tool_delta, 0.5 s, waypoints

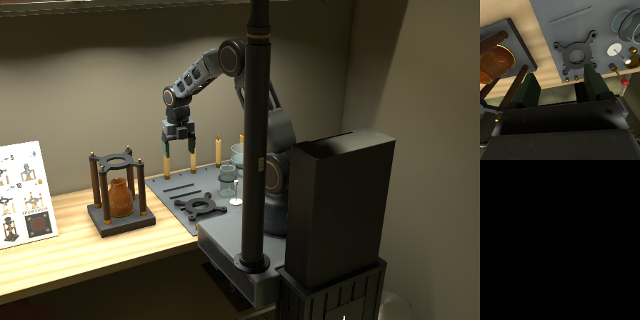R -191 672 1558, -1 100 0, 91 1 41, 74. Base. Camera 880, 1 41 91, 100 -2 0

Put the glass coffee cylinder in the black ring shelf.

R512681583499500507500 B500500500
